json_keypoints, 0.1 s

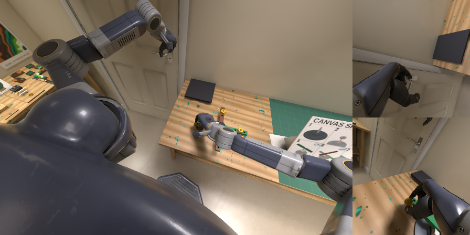R 428 127 92, 7 29 -95, 74 63 25, 9, tips 15 30 124, 15 65 125, 6 45 63, -10 43 56, -22 41 51. L 583 438 334, 12 40 -91, -96 27 -1, 30, tips 15 -16 124, 15 -77 125, 6 -44 74, -10 -40 66, -21 -39 60. Base. Head 34 57. Camera 92 41 677, 44 30 -84, 56 -83 0
{"right": {"points": [420.3, 91.4, 206.3, 417.4, 117.3, 88.3, 439.1, 135.9, 95.5], "thumb": [15.3, 30.5, 124.3], "index": [14.9, 65.2, 125.1], "middle": [6.4, 44.6, 62.5], "ring": [-10.0, 43.3, 55.8], "little": [-21.6, 41.4, 51.1]}, "left": {"points": [568.1, 389.9, 442.8, 558.9, 444.9, 333.7, 606.8, 431.7, 334.3], "thumb": [15.5, -15.9, 124.3], "index": [14.8, -77.3, 125.2], "middle": [6.2, -43.9, 73.7], "ring": [-10.0, -40.2, 65.9], "little": [-21.2, -38.7, 59.7]}, "base": [0.0, 0.0, 0.000], "head": [0.596, 1.000]}

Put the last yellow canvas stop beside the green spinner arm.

{"right": {"points": [440.4, 77.4, 209.0, 431.8, 116.8, 95.5, 447.9, 127.8, 99.8], "thumb": [17.2, 50.0, 118.2], "index": [18.5, 46.0, 119.1], "middle": [6.4, 44.7, 62.5], "ring": [-10.2, 43.6, 55.5], "little": [-21.2, 41.4, 51.1]}, "left": {"points": [568.3, 389.8, 443.1, 559.0, 445.0, 334.1, 607.0, 431.7, 334.7], "thumb": [15.5, -15.6, 124.3], "index": [14.8, -76.9, 125.2], "middle": [6.4, -43.8, 73.4], "ring": [-10.1, -40.4, 65.8], "little": [-20.9, -38.6, 59.7]}, "base": [0.0, -0.1, 0.000]}
